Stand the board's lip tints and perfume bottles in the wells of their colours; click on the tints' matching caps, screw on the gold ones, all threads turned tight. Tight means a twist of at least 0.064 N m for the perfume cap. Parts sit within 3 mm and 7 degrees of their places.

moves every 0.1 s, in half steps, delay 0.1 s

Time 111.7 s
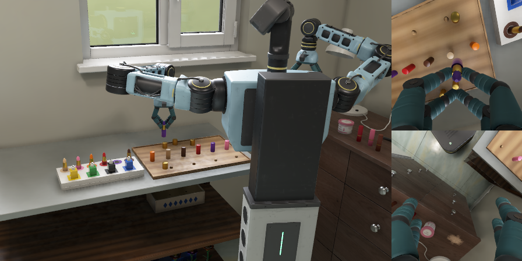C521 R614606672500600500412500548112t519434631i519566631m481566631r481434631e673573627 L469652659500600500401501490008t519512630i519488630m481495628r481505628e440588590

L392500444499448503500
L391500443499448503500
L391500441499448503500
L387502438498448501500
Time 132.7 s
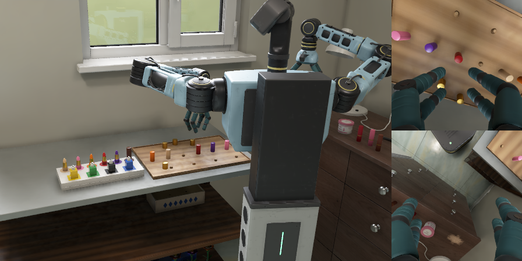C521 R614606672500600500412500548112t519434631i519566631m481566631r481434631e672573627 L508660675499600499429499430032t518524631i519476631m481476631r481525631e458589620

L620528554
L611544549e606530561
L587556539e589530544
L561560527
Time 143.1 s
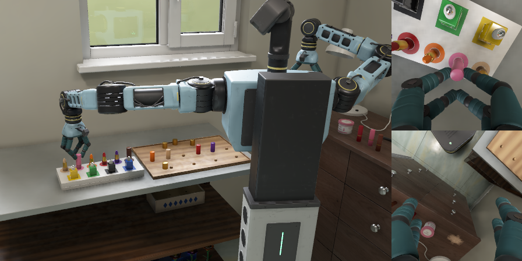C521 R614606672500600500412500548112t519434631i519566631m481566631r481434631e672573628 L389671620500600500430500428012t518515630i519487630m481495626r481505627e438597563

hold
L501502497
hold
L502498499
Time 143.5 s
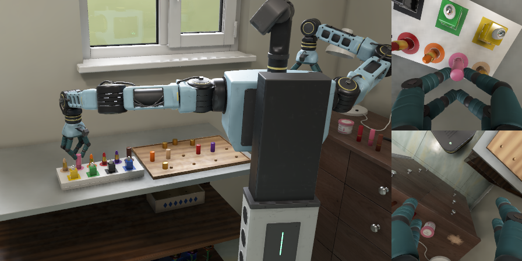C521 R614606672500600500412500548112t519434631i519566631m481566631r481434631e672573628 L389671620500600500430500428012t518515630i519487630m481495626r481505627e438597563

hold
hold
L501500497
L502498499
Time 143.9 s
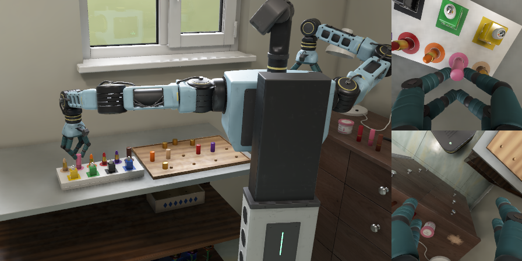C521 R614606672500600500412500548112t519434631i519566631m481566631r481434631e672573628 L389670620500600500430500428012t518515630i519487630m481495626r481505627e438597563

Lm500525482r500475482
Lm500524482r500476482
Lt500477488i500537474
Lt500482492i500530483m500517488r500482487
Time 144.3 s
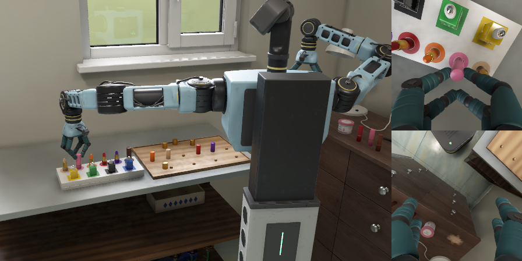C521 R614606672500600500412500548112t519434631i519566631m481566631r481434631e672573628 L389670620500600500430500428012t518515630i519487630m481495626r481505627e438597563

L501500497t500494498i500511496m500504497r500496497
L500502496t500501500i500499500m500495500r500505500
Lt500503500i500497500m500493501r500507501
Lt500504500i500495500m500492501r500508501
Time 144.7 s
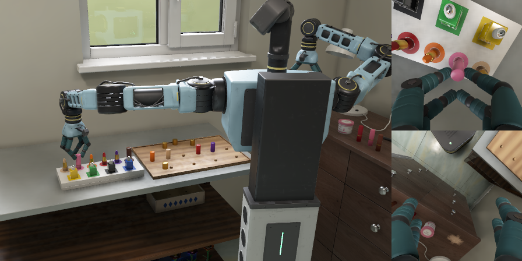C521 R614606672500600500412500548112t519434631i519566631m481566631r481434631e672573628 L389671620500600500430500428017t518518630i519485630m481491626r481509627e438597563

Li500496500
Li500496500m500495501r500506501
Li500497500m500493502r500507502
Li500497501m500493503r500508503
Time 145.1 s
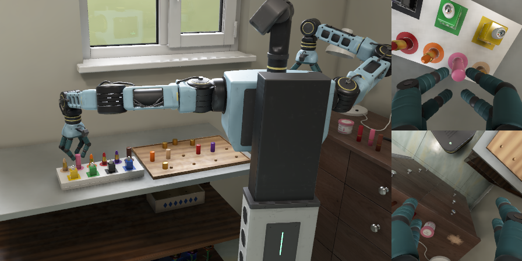C521 R614606672500600500412500548112t519434631i519566631m481566631r481434631e672573628 L389671620500600500430500428024t518521630i519481630m481485627r481515628e438597563

Lt500501501m500494503
L502496499m500496502r500504502
L502494499i500499500m500497501
L502488499t500501500
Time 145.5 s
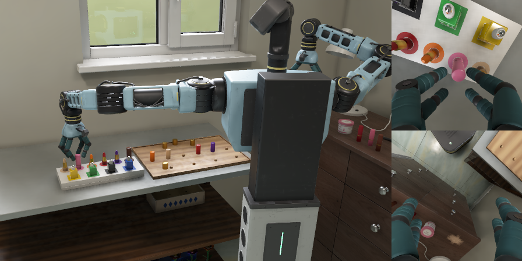C521 R614606672500600500412500548112t519434631i519566631m481566631r481434631e672573628 L389671620500600500430500428027t518522631i519478631m481478630r481522631e438597563

L500472496
L499458494t500493500i500506500m500505500r500494500
L500460496t500488500i500512500m500511500r500488500
L501472497m500511500
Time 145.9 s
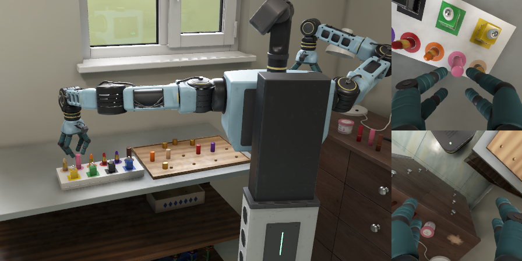C521 R614606672500600500412500548112t519434631i519566631m481566631r481434631e672573628 L389667619500600500430500428022t518519631i519480631m481479631r481520631e438597562

L502488499i500505500m500504500r500495500
L502498499t500494500i500505500m500504500r500495500
L502502499t500495500i500505500m500504500r500495500
L501504497t500495500i500505500r500495500
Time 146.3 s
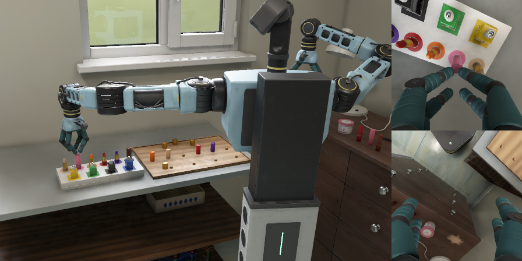C521 R614606672500600500412500548112t519434631i519566631m481566631r481434631e672573628 L389665619500600500430500428003t518509631i519489631m481487631r481511631e438596561

L501510497i500505500m500504500r500495500
L502516499t500498500i500504500m500504500r500496500
L502520499m500504500r500497500
L502526499i500502499m500505500
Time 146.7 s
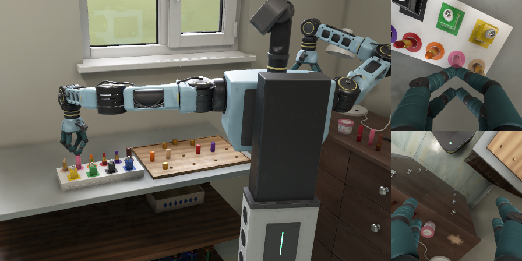C521 R614606672500600500412500548112t519434631i519566631m481566631r481434631e672573628 L389666619500600500430500428000t518506631i519492632m481492631r481506631e438596562

L501528497t500495498i500509496m500506497r500493497
L499530498t500494497i500511495m500507496r500491495
hold
Lr500492496
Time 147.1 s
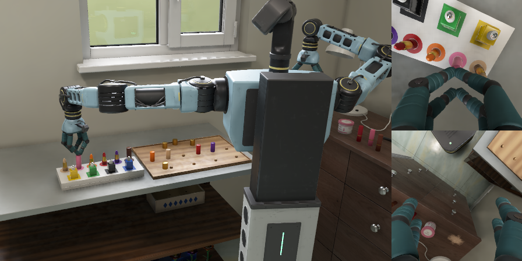C521 R615607672500600500412500548112t519434631i519566631m481566631r481434631e672573628 L390667619500600500430500428000t518503629i519492631m481493631r481505631e438596563

L494526496
hold
hold
L494506496
L494490496
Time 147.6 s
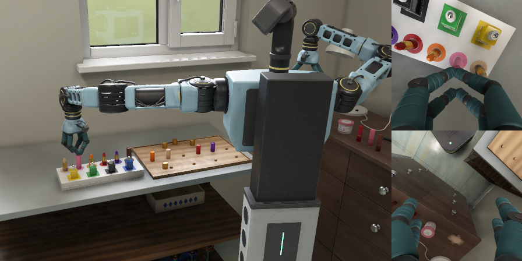C521 R615607672500600500412500548112t519434631i519566631m481566631r481434631e672573628 L390667619500600500430500428000t518503629i519492631m481493630r481505631e438596563

L496478497t500500501i500507497m500503498r500497498
L504470500t500506501i500499499m500498500r500504500
L536464512t500509501i500494500m500494501r500509501
L571464529i500495500m500495501r500507501
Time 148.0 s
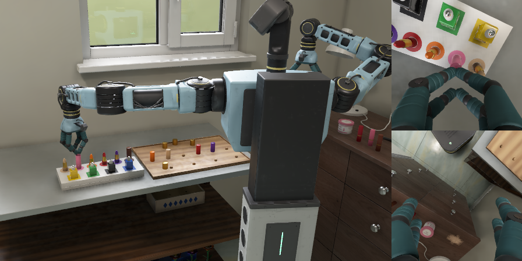C521 R613606672500600499412500548112t519434631i519566631m481566631r481434631e672573628 L389664620500600500430500428000t518507631i519492631m481492630r481507631e438596561

L600472544t500516500i500485500m500485500r500516500
L618482553i500487500m500487500
L626492558
L634496559
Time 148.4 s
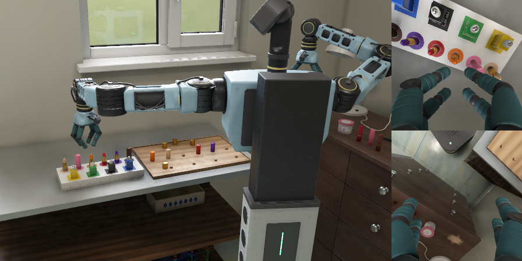C521 R614606672500600500412500548112t519434631i519566631m481566631r481434631e672573628 L402660625499600500430499428024t518521631i519481631m481480631r481520631e438596558

L636498560r500502500
L636498560501502497500
L635500558
L635500558
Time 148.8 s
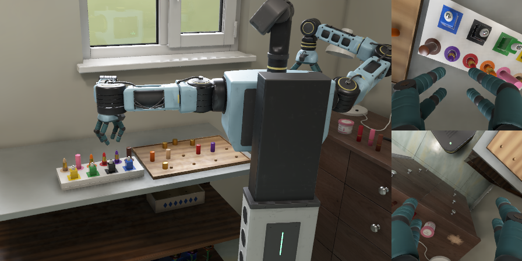C521 R614606672500600500412500548112t519434631i519566631m481566631r481434631e672573628 L422660635499600500430499428033t518525631i519476631m481476631r481524631e438596561

L636500560
L634500561
L634500561
Re500500500 L634498561e505490590
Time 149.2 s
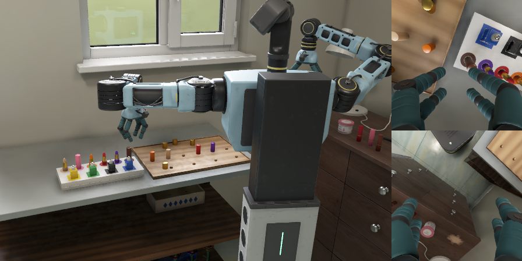C521 R614606672500600500412500548112t519434631i519566631m481566631r481434631e672573628 L444660645499600500430499429033t518525631i519476631m481476631r481524631e437595569

L634498559e511486599
L634498559e518486604
L633498557500502500500e526486607
L633500557e535488612
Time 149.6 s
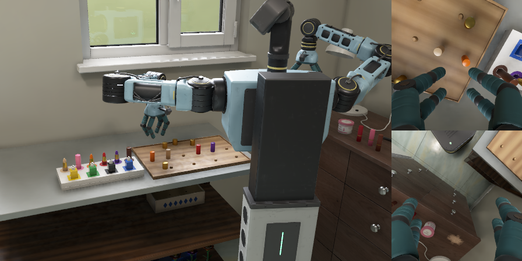C521 R614606672500600500412500548112t519434631i519566631m481566631r481434631e672573628 L468660656499600500430499429033t518525631i519476631m481476631r481524631e439593589

L634504559e544488614
L631510558
L626528556
L614544550
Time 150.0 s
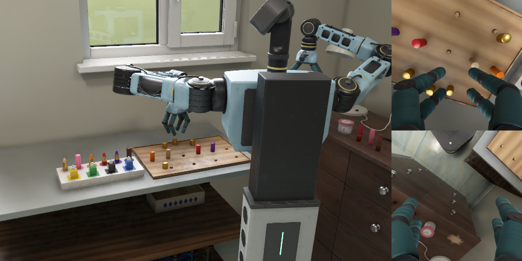C521 R614606672500600500412500548112t519434631i519566631m481566631r481434631e672573627 L486661665499600499429499430033t518525631i519476631m481476631r481524631e445592603

L591556539
L566560529
L538552515
L519540507
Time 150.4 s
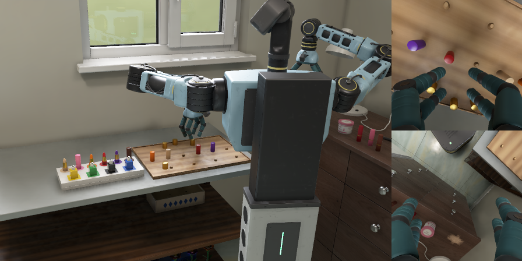C521 R614606672500600500412500548112t519434631i519566631m481566631r481434631e673573627 L503670673499600499429499430033t518525631i519476631m481476631r481524631e455595618

hold
L502512499
hold
hold
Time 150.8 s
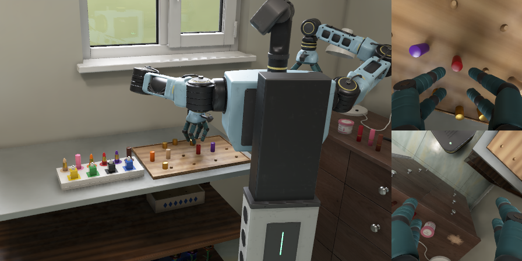C521 R614606672500600500412500548112t519434631i519566631m481566631r481434631e673573627 L504674673499600500429499430033t518525631i519476631m481476631r481524631e456597619

hold
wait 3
L496498497
hold
hold
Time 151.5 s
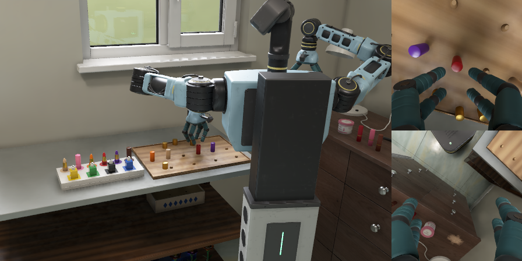C521 R614606672500600500412500548112t519434631i519566631m481566631r481434631e673573627 L504674673499600500429500430033t518525631i519476631m481476631r481524631e456597618

L499500498
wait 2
L503518496t500498500i500505499m500505499r500496499
L505534496t500490497i500516495m500516495r500485495
L505538496t500490500i500510500m500510500r500490500
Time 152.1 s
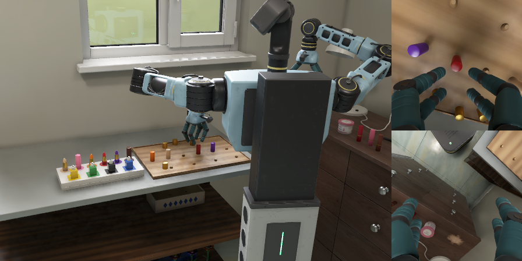C521 R614606672500600500412500548112t519434631i519566631m481566631r481434631e673573627 L504674673499600500429500430032t518524631i519476631m481476631r481524631e456597618

L503532496t500490501i500509501m500509501r500491501
Lt500498502i500495502m500500502r500500502e504504503
L501512497t500505500m500502501r500498501
Lt500494497i500511496m500507497r500493497
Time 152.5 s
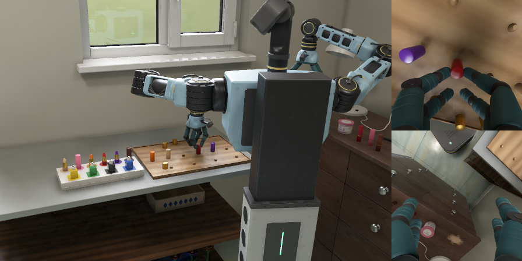C521 R614606672500600500412500548112t519434631i519566631m481566631r481434631e673573627 L505680673499600500429499430017t518516632i519483631m481487631r481513631e457599619

Lt500483493i500527488m500522489r500478489
Lt500473487i500537478m500532478r500468479
Lt500473486i500537476m500529479r500471479
L499492498
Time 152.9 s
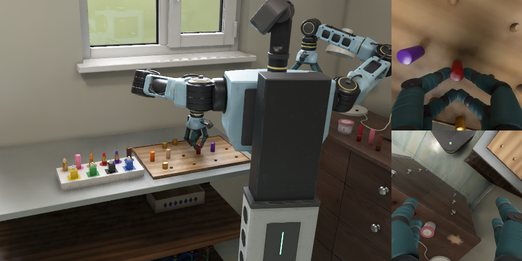C521 R614606672500600500412500548112t519434631i519566631m481566631r481434631e673573627 L505680673499600500429499430012t518514630i519486630m481495627r481505628e457599619

L499460498r500473480
L496422497
Re498500501 L484394490i500537475m500527480e476456476
L462382480e467454462
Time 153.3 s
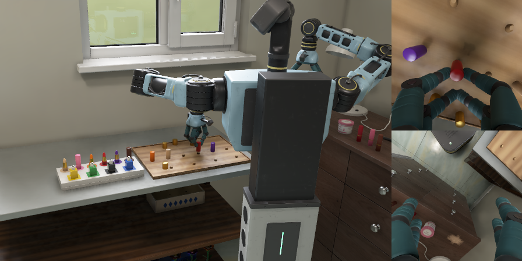C521 R614606672500600499412500548112t519434631i519566631m481566631r481434631e673573627 L504673673500600500429500430012t518514630i519486630m481495627r481505627e455596617

L434394467e451460437
L408412455e446474422
L388442444e443484405
L376466439
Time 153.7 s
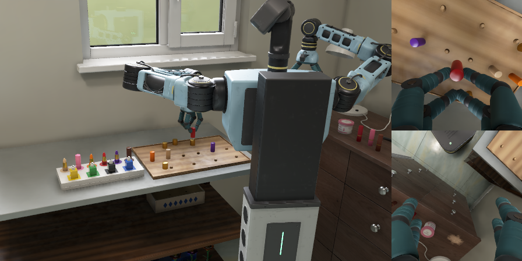C521 R614606672500600499412500548112t519434631i519566631m481566631r481434631e673573627 L496658669500600501429500430012t518514630i519486630m481495627r481505627e449591610

L371484437498502501500
L368492436
L367498437
L366500435
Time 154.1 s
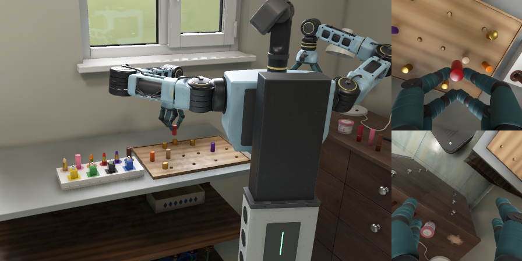C521 R614606672500600500412500548112t519434631i519566631m481566631r481434631e673573627 L476654660500600501429500430012t518514630i519486630m481495627r481505627e440591592

L366500435500500500500
L366500435
L366500435
L368500434
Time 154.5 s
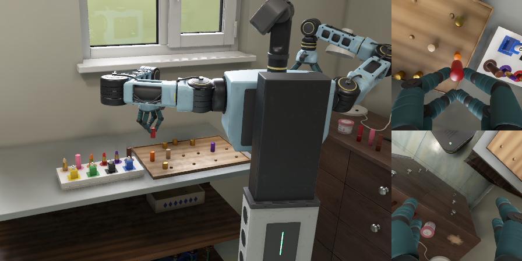C521 R614606672500600500412500548112t519434631i519566631m481566631r481434631e673573627 L455654650501600501428501430012t518514630i519486630m481495627r481505627e437594575

L368500436
L368502436499502503500
L368508436e508512456
L375514439
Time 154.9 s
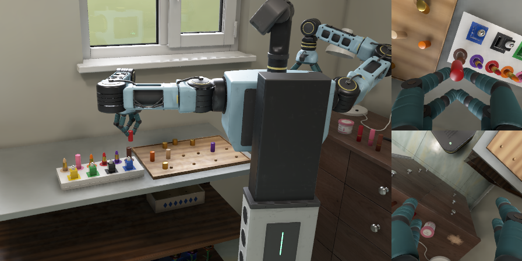C521 R614606672500600500412500548112t519434631i519566631m481566631r481434631e672573627 L431654639501600501428501431012t518514630i519486630m481495627r481505627e438596561

L393522446
L416528458
L447528472
L470526483
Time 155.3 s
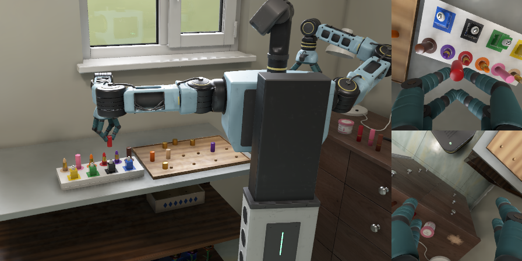C521 R614606672500600500412500548112t519434631i519566631m481566631r481434631e672573627 L414658631500600500428501431012t518514630i519486630m481495627r481505627e438597558

hold
hold
hold
hold
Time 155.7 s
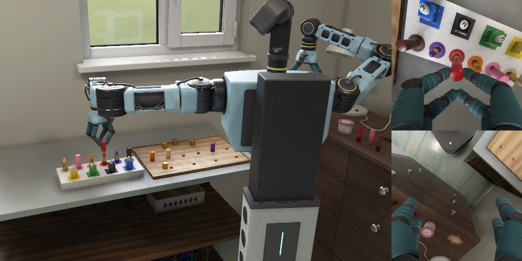C521 R614606672500600500412500548112t519434631i519566631m481566631r481434631e672573627 L411661630500600500428500431012t518514630i519486630m481495627r481505627e438597558

hold
hold
hold
L504498500
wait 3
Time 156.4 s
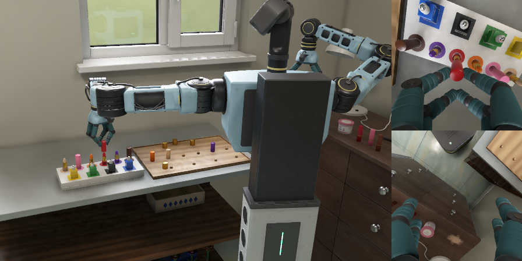C521 R614606672500600500412500548112t519434631i519566631m481566631r481434631e672573627 L412661630500600500428500431012t518514630i519486630m481495627r481505627e438597558

hold
L502500499t501475487
L501504497
L503510496
L503512496
L502512499
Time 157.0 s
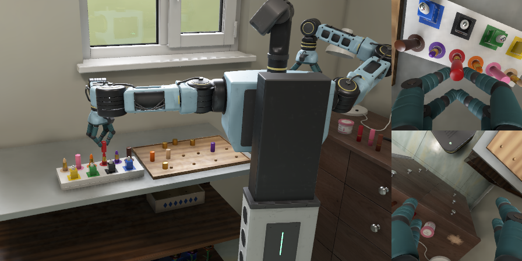C521 R614606672500600500412500548112t519434631i519566631m481566631r481434631e672573627 L412662630500600500428500431012t519514630i519486630m481495627r481505627e438597558

L502512499
L501512497
L501514497
L501514497
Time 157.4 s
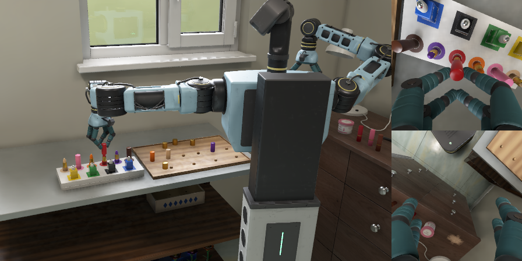C521 R614606672500600500412500548112t519434631i519566631m481566631r481434631e672573627 L412664630500600500428500431012t519514630i519486630m481495627r481505627e438597559

L504514498
L504512498
L502512499
L502512499
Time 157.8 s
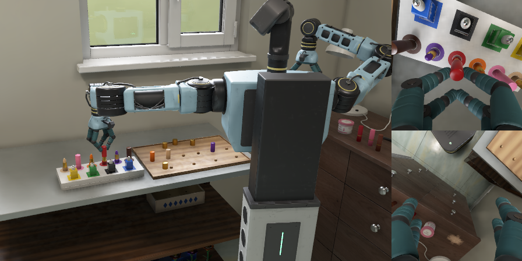C521 R614606672500600500412500548112t519434631i519566631m481566631r481434631e672573627 L412666630500600500428500431012t519514630i519486630m481495627r481505627e438597559

L501512497
L501514497
L502514499
L502514499
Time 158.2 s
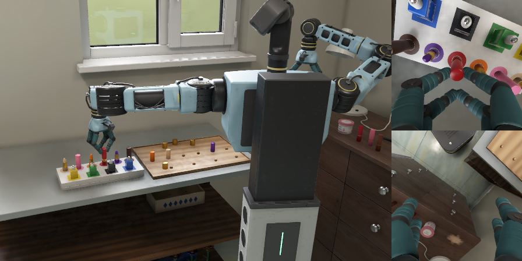C521 R614606672500600500412500548112t519434631i519566631m481566631r481434631e672573627 L412669630500600500428500431012t519514630i519486630m481495627r481505627e438597560

L502512499
L502510499
hold
hold
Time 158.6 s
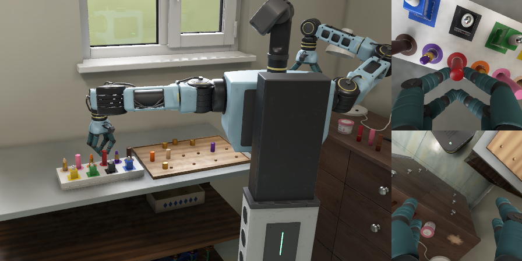C521 R614606672500600500412500548112t519434631i519566631m481566631r481434631e672573627 L412671630500600500428500431012t519514630i519486630m481495627r481505627e438597560

hold
L501502497t499476487i501538474
Li501538474
Li501538474
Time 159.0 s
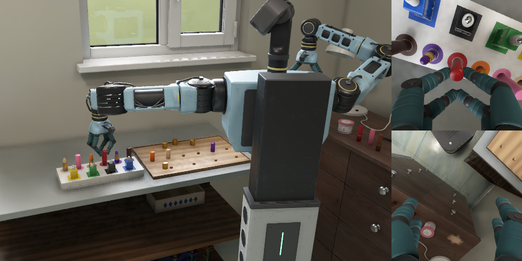C521 R614606672500600500412500548112t519434631i519566631m481566631r481434631e672573627 L412671630500600500428500431012t519514630i519486630m481495627r481505627e438597560

L502498499i501537475
Li501537475
Li501538474
Li501538474
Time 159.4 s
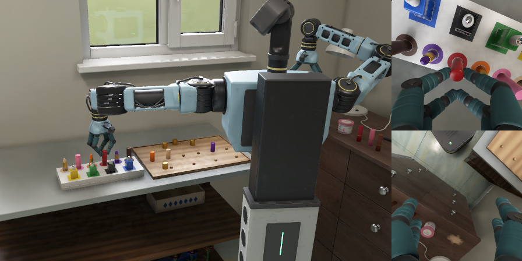C521 R614606672500600500412500548112t519434631i519566631m481566631r481434631e672573627 L412671630500600500428500431012t518514630i519486630m481495627r481505627e438597560

Li501538474
Li501538474
hold
Lm500526480r500474480
Lt500482492i500529484m500518487r500482487
L501500497t500495498i500509497m500504497r500497497
L500500496t500501500i500499500m500495500r500505500
Lt500503500i500497500m500493501r500507501
Lt500505500i500495500m500490501r500509501
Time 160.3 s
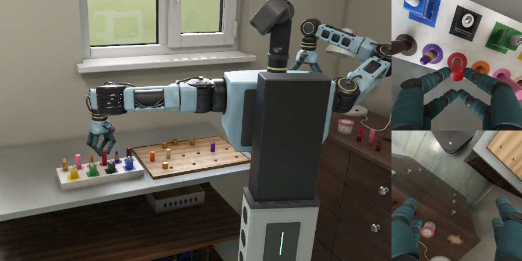C521 R614606672500600500412500548112t519434631i519566631m481566631r481434631e672573627 L412671630500600500428500431017t518516630i519483631m481492627r481509627e438597560

Lt500507501i500493500m500487503r500512503
Lm500489503r500511503
Lt500502500i500497500m500492502
Lr500505501
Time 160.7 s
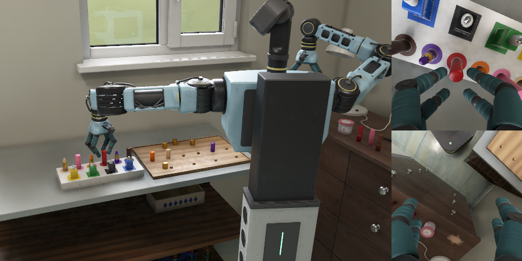C521 R614606672500600500412500548112t519434631i519566631m481566631r481434631e672573627 L412671630500600500428500431029t518523631i519477631m481479630r481521630e438597560

hold
L502496499t500500501m500499501
L502494499
L502488499
L502468499r500500501
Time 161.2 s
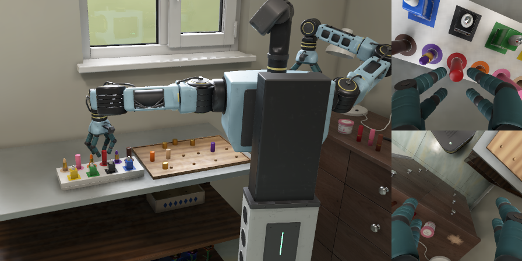C521 R614606672500600500412500548112t519434631i519566631m481566631r481434631e672573627 L412671630500600500428500431029t518522631i519477631m481477631r481523631e438597560

L502454499t500492500i500506501m500507500r500494501
L503458496t500488500i500511501m500512500r500489501
L503472496t500494500i500511500r500488500
L501488497t500495500i500506500m500506500r500494500
